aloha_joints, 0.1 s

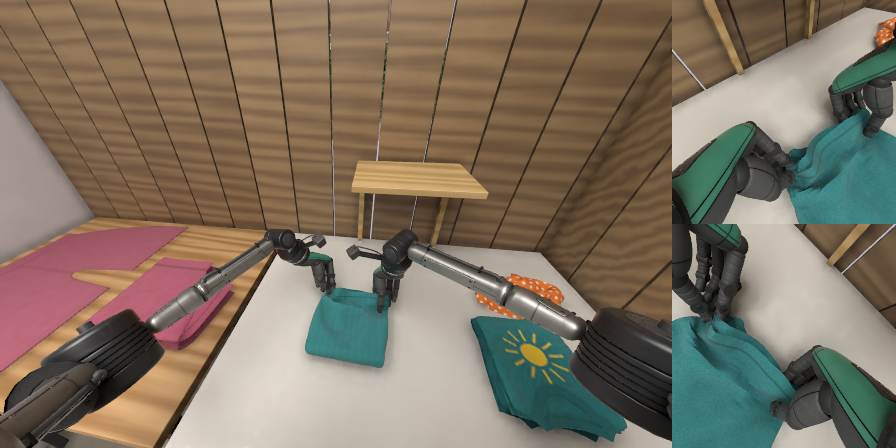R joints 72 20 -79 70 61 -73 46, 552 -36 818, -40 1 -91, 91 10 -40, 10, tips 15 30 125, 21 55 125, 4 54 126, -13 55 122, -28 58 109. L joints 54 31 -50 71 72 -64 14, 577 106 831, -34 -34 -88, -91 34 22, 0, tips 15 -39 124, 22 -51 126, 5 -47 123, -13 -47 122, -28 -49 109. Torso joints 267. Base. Camera 136 14 1342, 83 13 -54, 15 -99 -2
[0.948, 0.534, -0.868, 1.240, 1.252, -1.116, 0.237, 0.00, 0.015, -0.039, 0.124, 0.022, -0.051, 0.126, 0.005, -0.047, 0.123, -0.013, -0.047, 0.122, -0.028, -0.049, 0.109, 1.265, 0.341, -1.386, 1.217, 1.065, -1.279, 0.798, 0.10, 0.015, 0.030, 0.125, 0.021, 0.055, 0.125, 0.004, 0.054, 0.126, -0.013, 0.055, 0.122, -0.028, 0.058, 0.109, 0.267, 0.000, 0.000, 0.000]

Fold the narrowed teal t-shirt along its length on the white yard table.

[0.948, 0.534, -0.868, 1.239, 1.252, -1.116, 0.237, 0.00, 0.020, -0.076, 0.103, 0.018, -0.026, 0.114, 0.005, -0.041, 0.120, -0.012, -0.047, 0.122, -0.028, -0.049, 0.109, 1.262, 0.327, -1.378, 1.183, 1.099, -1.297, 0.765, 0.00, 0.015, 0.037, 0.124, 0.021, 0.050, 0.125, 0.004, 0.047, 0.125, -0.013, 0.049, 0.122, -0.028, 0.052, 0.109, 0.267, 0.000, 0.000, 0.000]
